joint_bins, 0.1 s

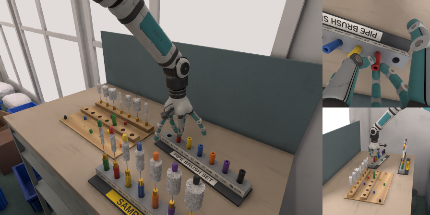R joints -2 58 78 -8 41 -52, 707 -2 88, 6 -9 -99, 51 86 -4, 12, tips 0 -15 147, 90 -29 145, 8 11 146, -9 11 146, -89 -29 145. Torso joints 841. Base. Camera 288 -454 517, 52 71 -47, 81 -58 2

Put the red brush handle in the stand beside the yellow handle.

128 129 128 128 127 128 0 128 128 128 128 128 128 128 128 128 128 128 128 128 128 128 128 128 128 128
